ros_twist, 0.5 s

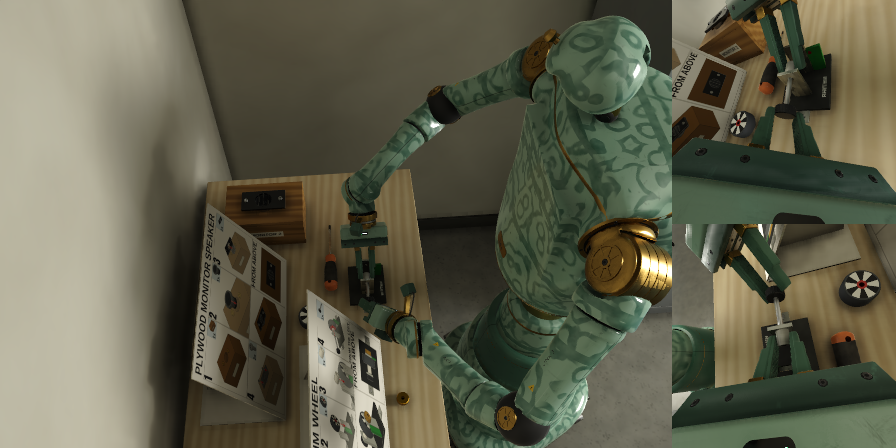R 434 -64 66, -1 65 -76, 100 1 0, 17. L 432 24 62, 45 -71 -54, -77 1 -64, 26. Base. Camera 477 757 1415, 1 -59 -81, -100 4 -5

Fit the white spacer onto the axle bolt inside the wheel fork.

right_twist: {linear: {x: -0.001, y: 0.000, z: -0.001}, angular: {x: 0.00, y: 0.00, z: 0.00}}
right_gripper: {position: 0.000}
left_twist: {linear: {x: 0.000, y: -0.013, z: 0.000}, angular: {x: 0.00, y: 0.00, z: 0.00}}
left_gripper: {position: 0.000}
cmd_vel: {linear: {x: 0.000, y: 0.000}, angular: {z: 0.000}}
